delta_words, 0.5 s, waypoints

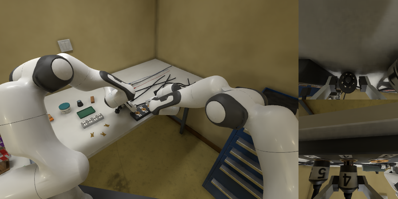R 47 621 811, -38 70 61, -84 2 -55, 31. L -126 667 774, 45 87 19, -53 9 84, 40. Camera 1528, 0 61 79, 100 0 0

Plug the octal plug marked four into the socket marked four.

R down 17 near 2 tipaway 2 ccw 1 close 31 L right 3 down 1 away 2 tipnear 9 cw 1 tipleft 15
